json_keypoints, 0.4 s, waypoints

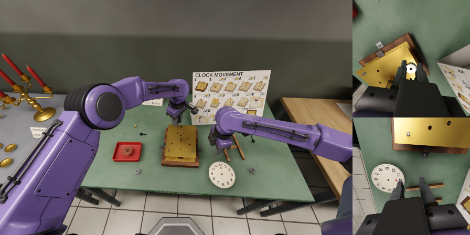R 439 -177 107, 0 0 -100, 98 18 1, 38. L 584 -4 117, 0 1 -100, 74 -67 -1, 23. Base. Head 0 50. Camera 127 -1 696, 64 0 -77, 0 -100 0
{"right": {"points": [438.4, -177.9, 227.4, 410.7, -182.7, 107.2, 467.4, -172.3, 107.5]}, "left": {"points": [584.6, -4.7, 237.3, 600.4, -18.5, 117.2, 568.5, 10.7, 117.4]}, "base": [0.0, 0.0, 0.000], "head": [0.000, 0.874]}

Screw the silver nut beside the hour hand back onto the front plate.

{"right": {"points": [400.7, -282.2, 194.2, 373.7, -291.9, 74.1, 428.1, -272.6, 74.2]}, "left": {"points": [578.1, -28.5, 232.5, 586.0, -34.7, 112.5, 569.6, -22.6, 112.5]}, "base": [-0.3, 0.0, 0.000]}
